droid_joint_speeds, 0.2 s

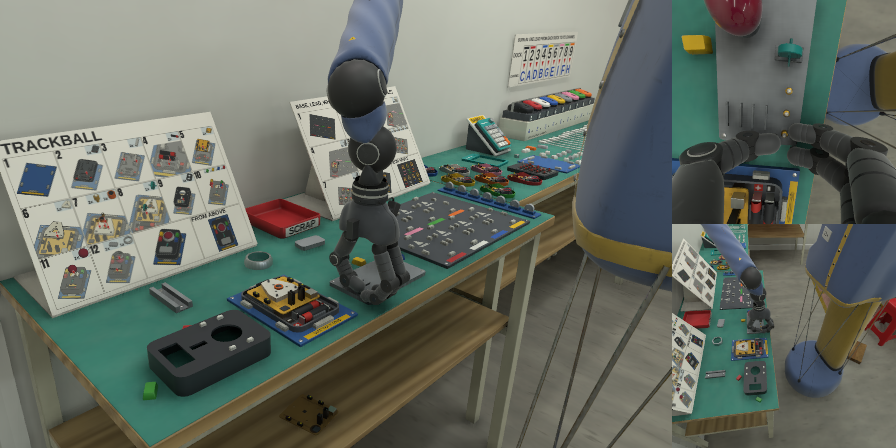R joints 92 21 -123 128 -62 -18 28, 481 -51 5, 0 0 -100, -96 28 0, 8, tips 0 -16 159, 15 15 161, -15 15 160. Torso joints 746. Camera 165 733 483, 40 -83 -38, -90 -44 3

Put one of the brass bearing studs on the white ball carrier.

[0.00, 0.00, 0.00, 0.00, 0.00, 0.00, 0.00, 1.00, 0.000, 0.010, 0.000, 0.000, -0.014, 0.001, 0.000, -0.012, 0.000, 0.000]
